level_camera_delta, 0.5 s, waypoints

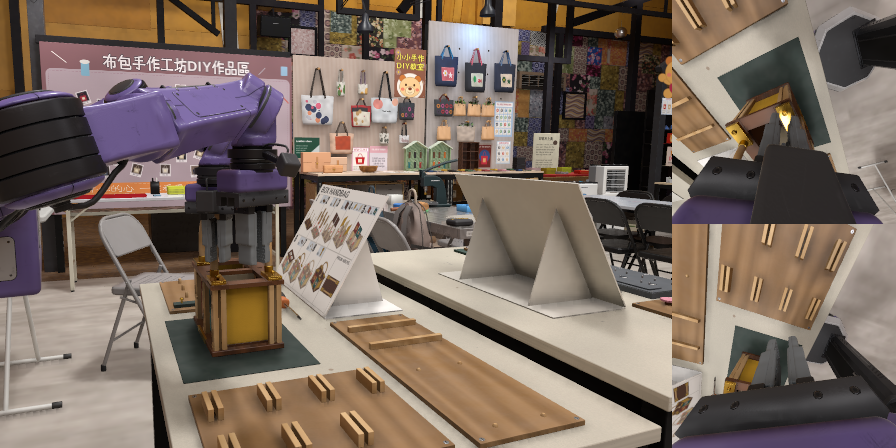R -117 154 792, 0 100 0, -63 0 -77, 15. L -205 185 958, 1 100 -1, -98 1 21, 15. Base. Camera 363, 0 14 99, 100 0 0

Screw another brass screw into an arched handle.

R500500500 L491429525500489501500 B500500500
